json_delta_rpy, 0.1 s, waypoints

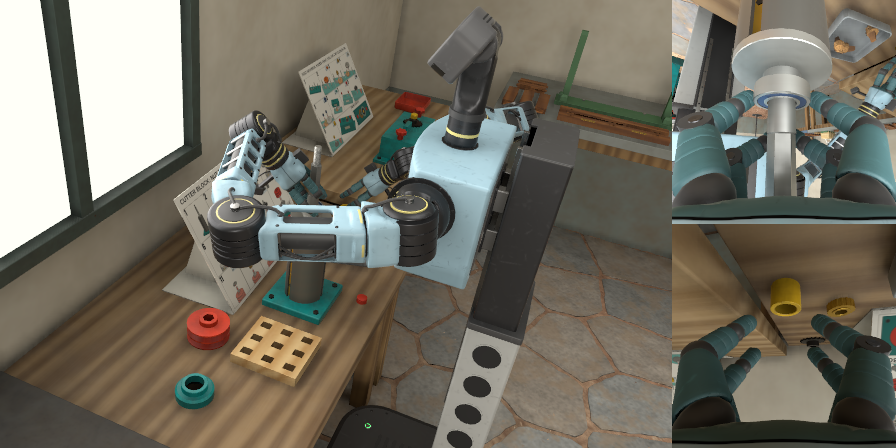R 374 -431 73, 67 -10 -73, 15 99 0, 50, tips 19 -33 131, 19 33 131, -19 33 131, -19 -33 131. L 332 -23 278, -55 -40 -73, 59 -81 0, 46, tips 18 29 130, 19 -33 131, -19 -5 125, -19 6 125. Base. Camera -81 1073 954, 26 -80 -53, -92 -37 11

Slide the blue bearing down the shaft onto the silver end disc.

{"right": {"position": {"x": 0.0, "y": 0.6, "z": 0.7}, "rotation": {"roll": 0.0, "pitch": 0.2, "yaw": 0.3}, "thumb": {"thumb_x": 0.0, "thumb_y": -0.1, "thumb_z": 0.0}, "index": {"index_x": 0.0, "index_y": 0.2, "index_z": 0.0}, "middle": {"middle_x": 0.0, "middle_y": 0.2, "middle_z": 0.0}, "ring": {"ring_x": 0.0, "ring_y": -0.2, "ring_z": 0.0}}, "left": {"position": {"x": 0.0, "y": -0.1, "z": 0.7}, "rotation": {"roll": -0.1, "pitch": 0.4, "yaw": 0.0}, "grip": 0.44, "thumb": {"thumb_x": 0.0, "thumb_y": 3.0, "thumb_z": 0.0}, "index": {"index_x": 0.0, "index_y": -3.1, "index_z": 0.0}, "middle": {"middle_x": 0.0, "middle_y": -3.1, "middle_z": 0.0}, "ring": {"ring_x": 0.0, "ring_y": 3.0, "ring_z": 0.0}}, "base": {"forward": 0.0, "left": 0.1, "turn_left": 0.0}}
